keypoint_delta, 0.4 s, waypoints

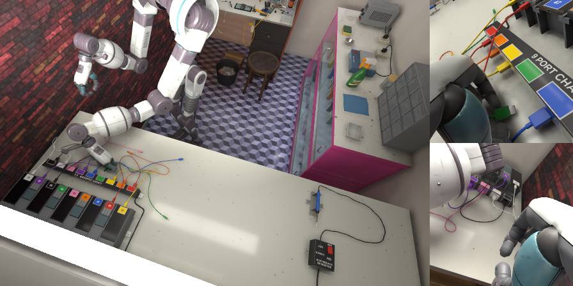R -630 903 831, 0 100 0, -46 0 -89, 2, tips 24 42 133, 27 75 135, 9 54 93. L -533 1104 467, -5 99 -10, -91 0 41, 12, tips 25 -35 133, 26 -82 135, 8 -54 93. Base. Camera 1102, 4 86 50, 100 -5 0

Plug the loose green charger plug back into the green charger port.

R499500500499500496503500504t500499500i500499499m500500501 L501502500505499497494499502t499496500i500505500m500500500 B500500500
